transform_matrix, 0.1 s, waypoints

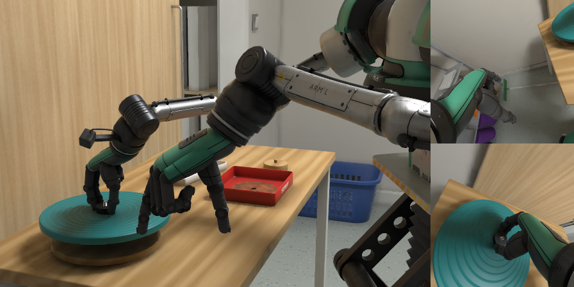R 583 -206 882, -1 -1 -100, 68 -73 0, 29, tips 16 26 124, 24 69 125, 6 70 125, -10 43 55, -22 41 51. L 423 199 1001, 1 0 -100, -100 0 -1, 64, tips 16 7 124, 16 -100 125, 6 -44 74, -10 -40 66, -21 -39 60. Base. Camera 416 921 1292, -5 -97 -25, -100 5 -1
right matrix: 0.734 0.679 -0.008 0.583 0.679 -0.734 -0.006 -0.206 -0.010 -0.001 -1.000 0.882; gripper: 0.029; thumb: 0.016 0.026 0.124; index: 0.024 0.069 0.125; middle: 0.006 0.070 0.125; ring: -0.010 0.043 0.055; little: -0.022 0.041 0.051
left matrix: -0.002 -1.000 0.009 0.423 -1.000 0.002 -0.001 0.199 0.001 -0.009 -1.000 1.001; gripper: 0.064; thumb: 0.016 0.007 0.124; index: 0.016 -0.100 0.125; middle: 0.006 -0.044 0.074; ring: -0.010 -0.040 0.066; little: -0.021 -0.039 0.060
base: 0.000 0.000 0.000

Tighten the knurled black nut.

right matrix: 0.968 0.251 -0.008 0.583 0.251 -0.968 -0.008 -0.208 -0.010 0.005 -1.000 0.882; gripper: 0.015; thumb: 0.017 0.049 0.117; index: 0.023 0.058 0.123; middle: 0.006 0.059 0.122; ring: -0.010 0.044 0.055; little: -0.021 0.040 0.051
left matrix: -0.002 -1.000 0.010 0.423 -1.000 0.001 -0.011 0.199 0.011 -0.011 -1.000 1.001; gripper: 0.065; thumb: 0.015 0.007 0.124
